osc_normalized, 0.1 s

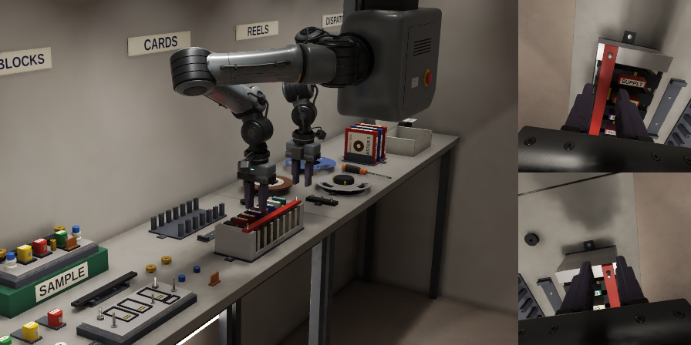R 271 -53 996, 0 0 -100, -100 0 0, 31. L 270 218 996, 0 0 -100, 100 0 0, 31. Base. Camera -679 1799 1626, 49 -82 -28, -86 -52 1

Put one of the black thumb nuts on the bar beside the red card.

[0.027, -0.054, 0.012, 0.000, 0.000, 0.000, 0.35, 0.032, -0.051, 0.000, 0.001, 0.000, 0.042, 0.11, 0.000, 0.000, 0.000]
